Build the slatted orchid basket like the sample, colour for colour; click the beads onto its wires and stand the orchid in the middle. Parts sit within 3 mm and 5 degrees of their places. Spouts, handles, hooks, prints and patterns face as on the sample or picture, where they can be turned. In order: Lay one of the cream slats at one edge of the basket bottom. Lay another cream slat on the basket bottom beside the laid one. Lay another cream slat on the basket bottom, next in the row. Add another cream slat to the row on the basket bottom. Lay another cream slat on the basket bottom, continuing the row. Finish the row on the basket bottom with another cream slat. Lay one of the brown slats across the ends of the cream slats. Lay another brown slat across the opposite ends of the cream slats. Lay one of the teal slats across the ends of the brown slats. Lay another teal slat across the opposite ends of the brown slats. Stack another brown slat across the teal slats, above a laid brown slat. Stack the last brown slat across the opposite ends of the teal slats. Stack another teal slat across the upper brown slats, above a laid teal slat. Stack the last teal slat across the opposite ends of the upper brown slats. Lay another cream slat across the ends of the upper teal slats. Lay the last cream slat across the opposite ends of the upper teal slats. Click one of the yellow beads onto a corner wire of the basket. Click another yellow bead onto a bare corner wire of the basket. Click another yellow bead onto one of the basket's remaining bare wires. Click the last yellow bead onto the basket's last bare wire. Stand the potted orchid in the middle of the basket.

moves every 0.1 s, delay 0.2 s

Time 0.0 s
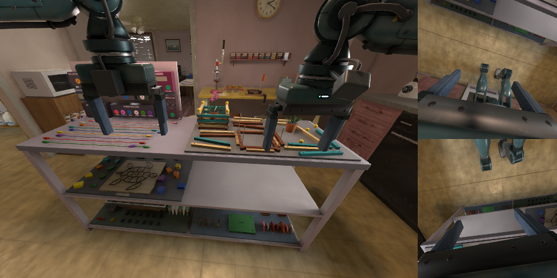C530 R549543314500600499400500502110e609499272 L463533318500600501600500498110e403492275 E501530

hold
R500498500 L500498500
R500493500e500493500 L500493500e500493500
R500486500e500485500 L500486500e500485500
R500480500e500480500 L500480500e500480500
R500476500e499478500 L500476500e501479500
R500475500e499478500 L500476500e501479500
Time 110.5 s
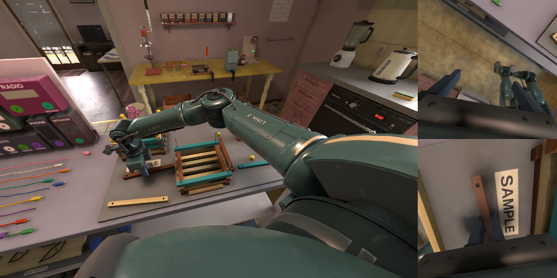C543 R439624333501600500470500595015e510547331 L390582242500600500586500551110e382540168 E469543

R506459501500508500500e509473506 Le500500499
R510458502500513500500
R512463501500516499500
R514471502499518499500
R514478502499519500500
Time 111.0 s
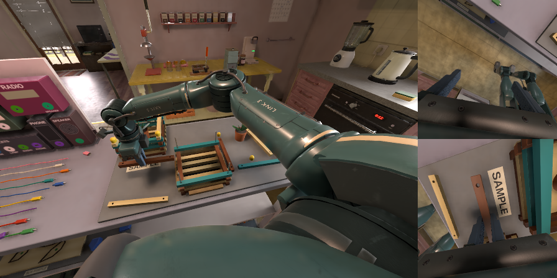C543 R441607334500600501482499598015e514536334 L390582242500600500586500551110e382540168 E469543

R514483502500519500500
R514485502500519500500
R514488502500519500500
R514490502500519500500
R513492502500518500500
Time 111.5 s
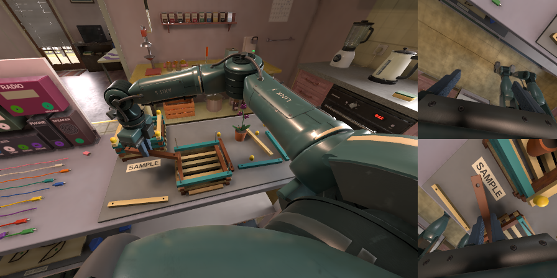C543 R448595335501600500517500599015e522529337 L390582242500600500586500551110e382540168 E469543

R513492502500518499500
R514492502500519499500
R515493502500519500500
R514493502500518500500
R514492502500518500500
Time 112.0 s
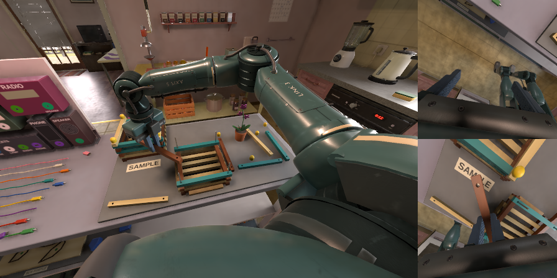C543 R457590336501600500554499584015e530525339 L390582242500600500586500551110e382540168 E469543

R514493502500519500500
R514493502500519500500
R514493502499519500500
R514493502499519499500e513493500
R513494502500518499500e511491499
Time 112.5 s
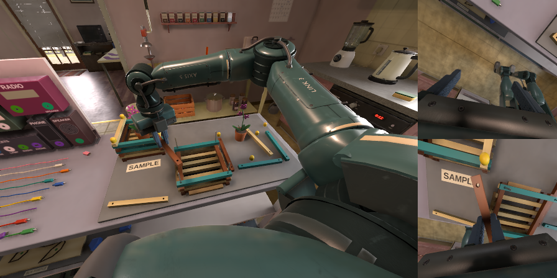C543 R464586337501600500580499560015e538522339 L390582242500600500586500551110e382540168 E469543

R513496502500518500500
R513504502500518500500
R513512502500517500500
R508517501500511500500
R503518501500504500500
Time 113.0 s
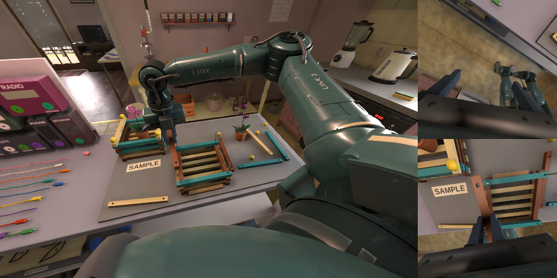C543 R472585338501600500596499529015e545520340 L390583242500600500586500551110e382540168 E469543

R501512500
hold
hold
R500503500500501500500
R500507500
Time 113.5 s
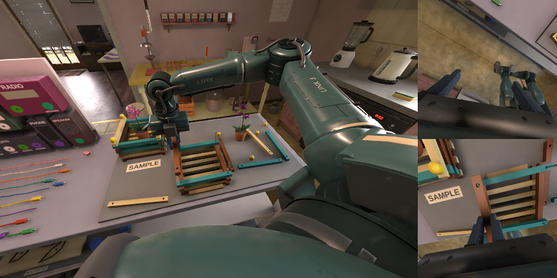C543 R473591338501600500597499523015e547523340 L390583242500600500586500551110e382540168 E469543

R500508500
R500507500
R500504500
hold
hold
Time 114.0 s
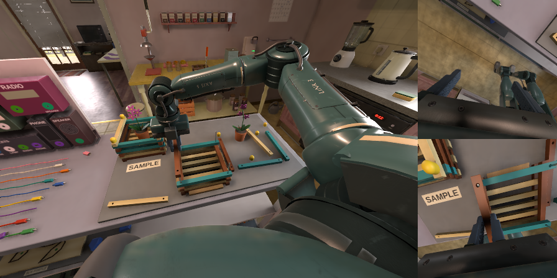C543 R474595338501600500598499522015e546524341 L390583242500600500586500551110e382540168 E469543

R500508500
R500517500
R500525500
R500528500
R500523500
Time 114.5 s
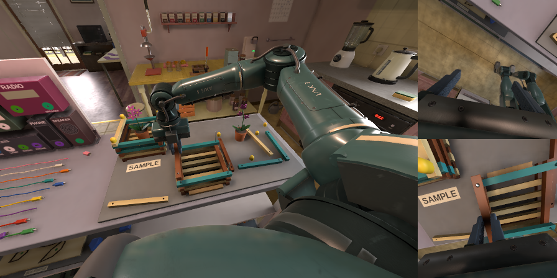C543 R473600338501600500598499522015e546526341 L390583242500600500586500551110e382540168 E469543

R500515500
R500507500
hold
hold
R500500500500500500510
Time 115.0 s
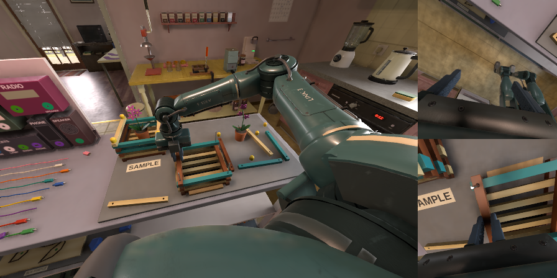C543 R474608338501600500598499522015e545531341 L390583242500600500586500551110e382540168 E469543

hold
hold
hold
R500499500
R500495500
R500490500
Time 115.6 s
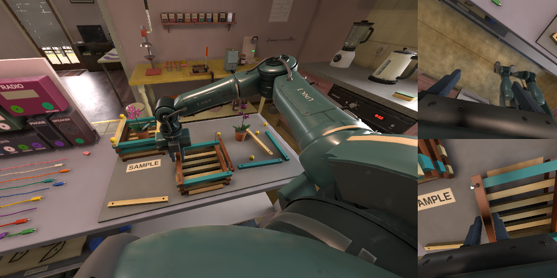C543 R474609338501600500598499522025e545531342 L390583242500600500586500551110e382540168 E469543

R500484500
R500480500
R500482500
R500487500e501489498
R500494500e500493499
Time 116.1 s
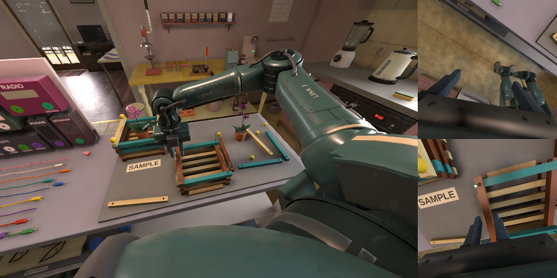C543 R473601338501600500598499522025e546528341 L390583242500600500586500551110e382540168 E469543

hold
R500500500
hold
hold
B499496500
B496488500
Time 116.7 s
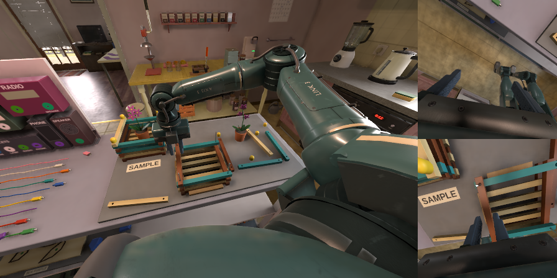C543 R473599338501600500598499522025e546526341 L390583242500600500586500551110e382540168 E469543

B493479500
B491474500
B490471500
B490470500
B491472500
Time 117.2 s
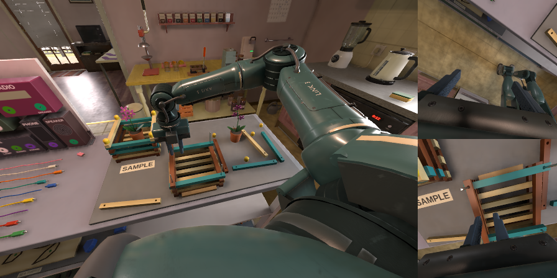C543 R474599338501600500598499522025e548526341 L390583242500600500586500551110e384540169 E469543

B493478500
B495486500
B498494500
hold
hold
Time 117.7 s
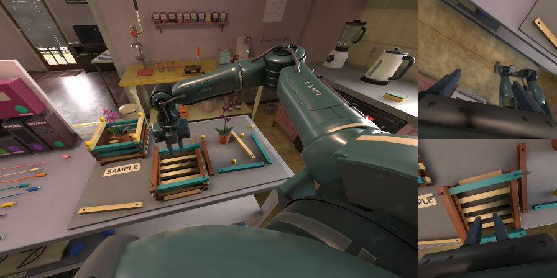C543 R473599338501600500598499522025e545526341 L390583242499600500586501551110e381540168 E469543

hold
hold
hold
R504497505500500499511
R509493512
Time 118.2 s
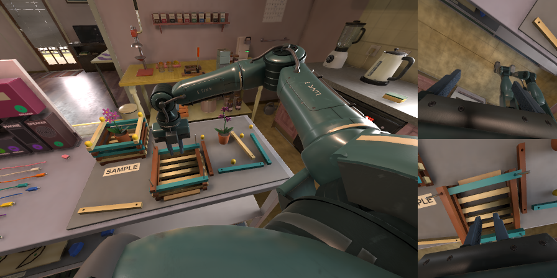C543 R473599338501600500598499522025e546526341 L390583242500600500586500551110e382540168 E469543

R517488522501500498500
R523485530501500496500
R526483534501500496500
R528483537501501496500
R530489539501501495500
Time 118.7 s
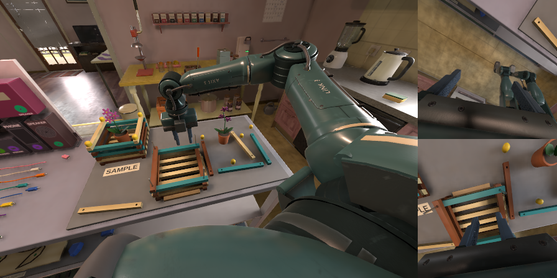C543 R482593348505600501597495522036e551524340 L390583242500600500586500551110e382540168 E469543

R529499538501500495500
R524518531501500496500
R517535522501500497500
R509542512e497516503
R503541505e496513502
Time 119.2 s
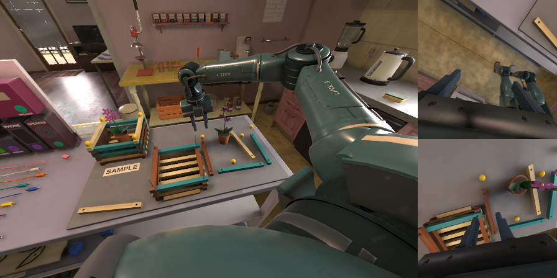C543 R496595367513599502597487521036e558525340 L390583242500600500586500551110e382540168 E469543

R500532501
R500521499
R500510499
R500503500
hold
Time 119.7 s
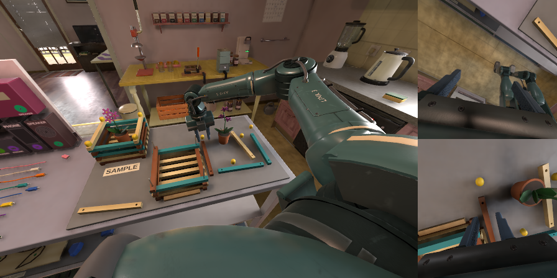C543 R498612369514599502597486521036e557532341 L390583242500600500586500551110e382540168 E469543

hold
R500505500
R500512500
R500517500
R500519500
R499517500
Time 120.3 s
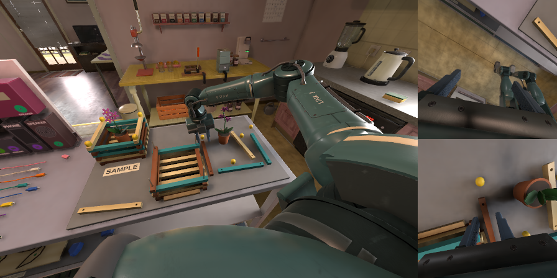C543 R498615369514599502597486521036e556534341 L390583242500600500586500551110e382540168 E469543

R500514500
R500512500
R500510500
R500506500
R500502500
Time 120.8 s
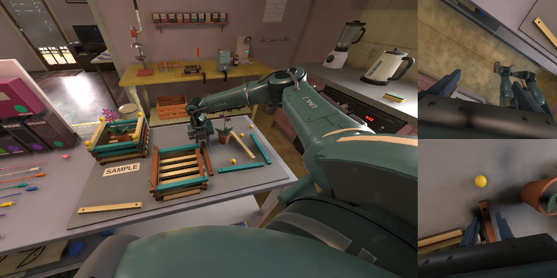C543 R498623369514599502597486521036e554538342 L390583242500600500586500551110e382540168 E469543

hold
R500500500500500500464
hold
hold
hold
hold
